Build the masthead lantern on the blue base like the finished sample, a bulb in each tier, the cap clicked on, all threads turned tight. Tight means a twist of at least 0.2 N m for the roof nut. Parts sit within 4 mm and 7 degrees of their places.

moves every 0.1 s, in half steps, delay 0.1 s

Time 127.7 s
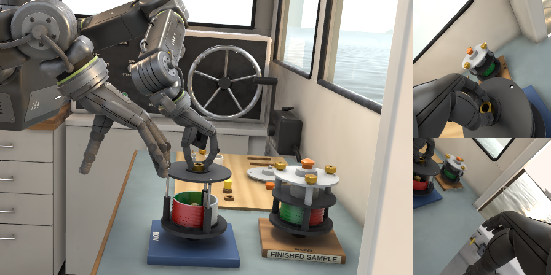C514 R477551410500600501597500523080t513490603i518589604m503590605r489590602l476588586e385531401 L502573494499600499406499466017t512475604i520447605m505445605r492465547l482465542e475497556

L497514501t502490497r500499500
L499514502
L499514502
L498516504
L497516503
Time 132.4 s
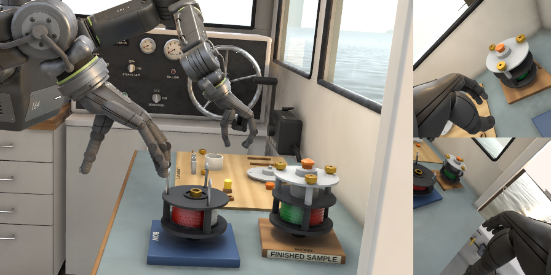C514 R477551410500600501597500523080t513490603i518589604m503590605r489590602l476588586e384531401 L524570533499600499402499480029t512481604i520440605m505440605r492466555l482467548e477494594

L516564637501514498500e488568632
L507570638500512500500e480582637
L499574636500512500500e470592633
L493578636500510500500e457590629
L485582630501510498500e449588617
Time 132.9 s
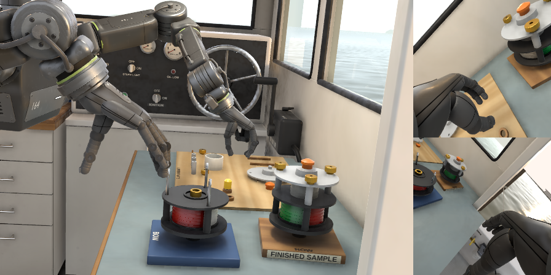C514 R477551410500600501597500523080t513490603i518589604m503590605r489590602l476588586e384531401 L526584558499600499401499489029t512481604i520440605m505440605r492467556l482467550e473508619

L480582626501510498500e440582607
L478578606e445570585
L480570583502506501500e458552558
L484550554502504501500
hold
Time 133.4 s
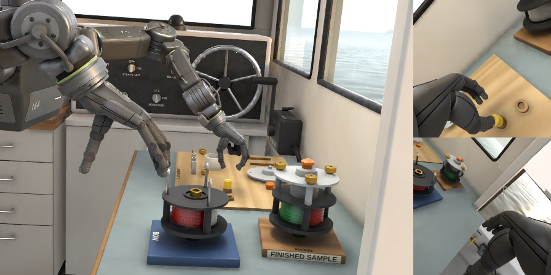C514 R477551410500600501597500523080t513490603i518589604m503590605r489590602l476588586e385531401 L523598577500600500400500494029t512481604i520440605m505440605r492467556l482467550e464521634

L495512513
hold
hold
hold
L499516502498500499500
L500532500
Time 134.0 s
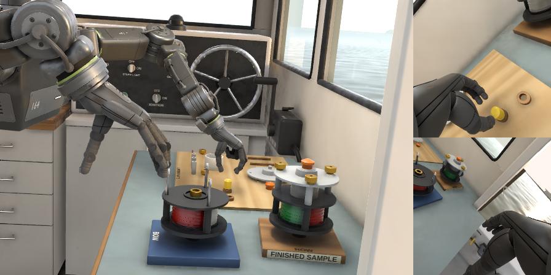C514 R477551410500600501597500523080t513490603i518589604m503590605r489590602l476588586e385531401 L523599578500600500400500494029t512481604i520440605m505440605r492467556l482467550e463521635

L500542500
L500542500t500498500i500502500m500502500
L499538502t500496500i500504500m500504500
L497534501
L497524501t500496500i500504500m500504500
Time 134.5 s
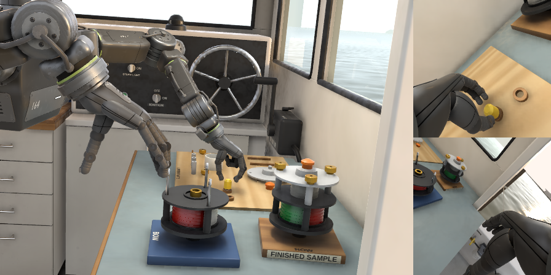C514 R477551410500600500597500523080t513490603i518589604m503590605r489590602l476588586e385531401 L523606578500600500400500494026t513480604i520441605m505442605r492467556l482467550e465525634

Li500504500m500504500
Lt500497500i500504500
Lt500497500i500504500m500504500
Lt500502500i500504500m500504500
Lt500499500i499500500m500499500
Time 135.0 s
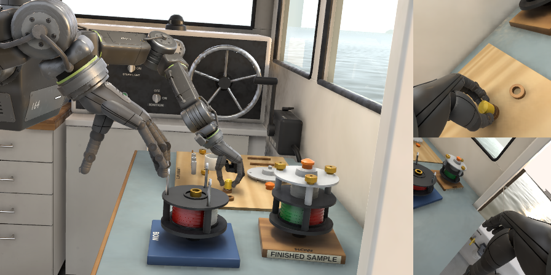C514 R477551410500600501597500523080t513490603i518589604m503590605r489590602l476588586e384531401 L523609578500600500400500494017t513477604i520447605m505447605r492467556l482467550e465527633

Lt501494498i499501499m500501499r500500499l501500499
Lt501488497i499502499m500502499r500500497l501500498
L497496501i499504499
L497474501m499504499l501500498e498484504
L497448497501502498500i499506498m499505498r500500498l500500498e493472506
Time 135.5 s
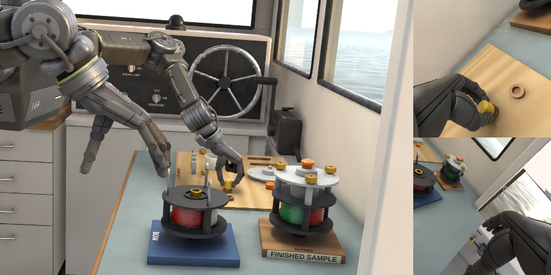C514 R477551410500600500597500523080t513490603i518589604m503590605r489590602l476588586e384531401 L523609578500600500400500494015t513475604i520447605m506447605r492467553l482467548e465527633

L493418480501506498500r500500498e492458508
L487398460501510498500r500500498l500500498e499450497
L480390433500514500500e508446486
L475392414500518500500i500505499r500500498l500499498e519444471
L473400400500520500500
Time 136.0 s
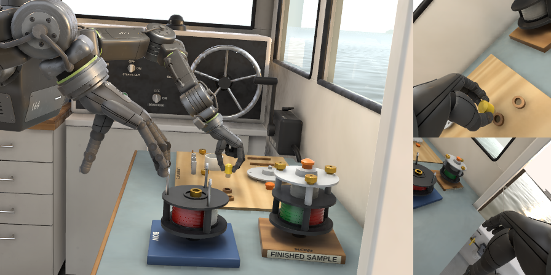C514 R477551410500600500597500523080t513490603i518589604m503590605r489590602l476588586e385531401 L522595573501600500400501498015t513475604i520448605m505448605r492467551l482467546e464520634

L470408390500522500500
L467416382500522500500t500491498r500499498l500499498
L466422379500524500500e538452429
L465426377500524500500e538454425
L464430374500524500500e536450413
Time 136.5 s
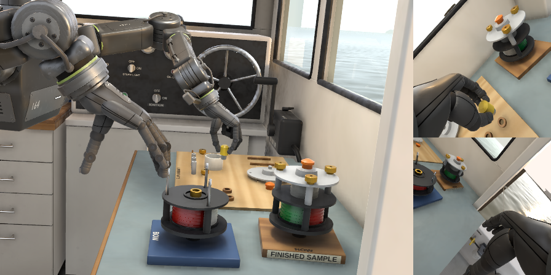C514 R477551410500600500597500523080t513490603i518589604m503590605r489590602l476588586e385531401 L516577550501600500401501513015t512475604i520448605m505448605r492466548l482465543e472509622

L464436372499524502500r499499499
L463442370499524502500
L462448367499524502500
L463452365500524500500e526472396
L461460365498522499500e522476386
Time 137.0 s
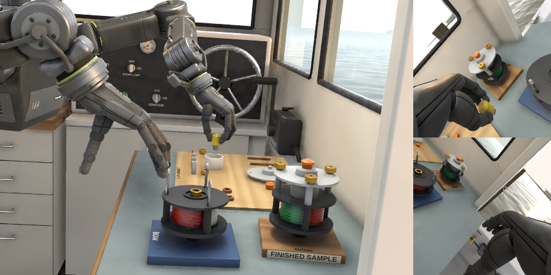C514 R477551410500600500597500523080t513490603i518589604m503590605r489590602l476588586e385531401 L510565526500600501404500528015t512475604i520448605m505448605r491465547l482465543e478502604

L462470363498522499500e518482384
L462490367498520499500e516496385
L465510377498518499500e513510391
L472530406498514499500
L481542438498512499500
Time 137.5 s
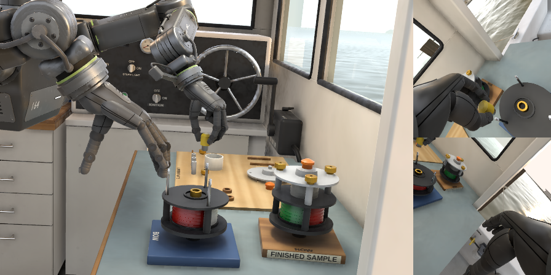C514 R477551410500600500597500523080t513490603i518589604m503590605r489590602l476588586e385531401 L504562502500600501408500540015t512475604i520448605m505448605r491465547l482465543e480500586

L490536468
hold
hold
hold
hold
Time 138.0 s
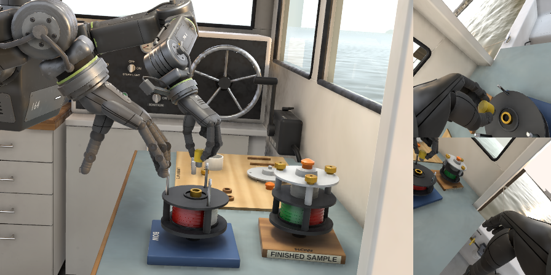C514 R477551410500600500597500523080t513490603i518589604m503590605r489590602l476588586e385531401 L502567494500600500410500545015t512475604i520448605m505448605r491465547l482465543e482503579

hold
L495514502
L495530502
L495550502
L495560502
L497558503e506530485
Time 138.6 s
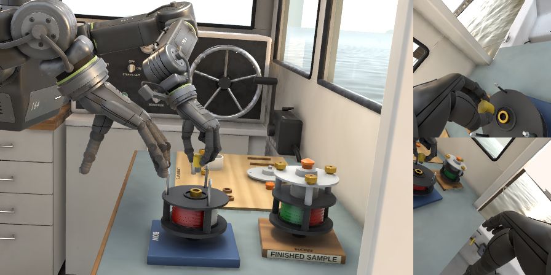C514 R477551410500600501597500523080t513490603i518589604m503590605r489590602l476588586e385531401 L502572494500600500411500545015t512475604i520448605m505448605r491465547l482465543e483507578

L497546503
L498534504500500500500
L498526504
L498524504
L497522501
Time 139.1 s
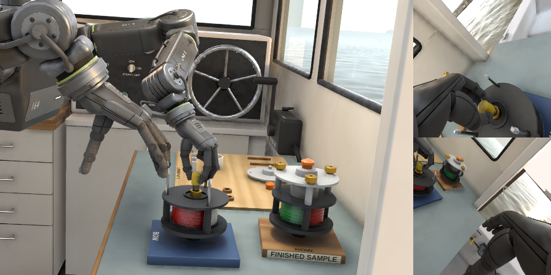C514 R477551410500600501597500523080t513490603i518589604m503590605r489590602l476588586e385531401 L502580494500600500411500545015t512475604i520448605m505448605r491465547l482465543e483511577

hold
L497508501
hold
hold
hold
